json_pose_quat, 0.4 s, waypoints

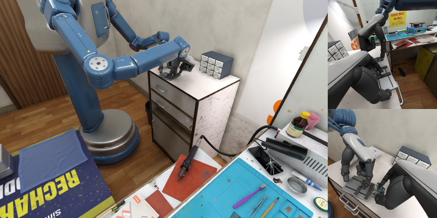R 698 -84 230, -27 19 -94, 56 83 1, 23, tips 21 35 177, 21 96 178, 9 62 94, -14 59 84, -31 58 76. L 604 -19 195, -18 -42 -89, -82 56 -9, 42, tips 21 -22 176, 21 -111 178, 9 -62 106, -14 -57 94, -30 -56 85. Camera 743 -1145 729, -11 78 -61, 99 13 0
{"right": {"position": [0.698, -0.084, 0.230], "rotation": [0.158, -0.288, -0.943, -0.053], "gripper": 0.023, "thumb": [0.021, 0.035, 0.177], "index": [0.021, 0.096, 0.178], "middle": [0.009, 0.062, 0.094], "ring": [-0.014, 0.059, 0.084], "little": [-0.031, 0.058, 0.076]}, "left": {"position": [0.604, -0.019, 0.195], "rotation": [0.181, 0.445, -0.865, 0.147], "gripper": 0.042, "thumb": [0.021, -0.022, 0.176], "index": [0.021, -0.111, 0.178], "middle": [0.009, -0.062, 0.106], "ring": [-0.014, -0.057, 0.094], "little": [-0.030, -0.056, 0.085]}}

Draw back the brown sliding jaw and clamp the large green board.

{"right": {"position": [0.695, -0.083, 0.228], "gripper": 0.008, "thumb": [0.021, 0.039, 0.176], "index": [0.021, 0.092, 0.177], "middle": [0.009, 0.062, 0.095], "ring": [-0.014, 0.060, 0.083], "little": [-0.030, 0.058, 0.076]}, "left": {"position": [0.600, -0.019, 0.195], "rotation": [0.177, 0.443, -0.865, 0.155], "gripper": 0.038, "thumb": [0.021, -0.023, 0.176], "index": [0.021, -0.101, 0.178], "little": [-0.029, -0.056, 0.085]}}
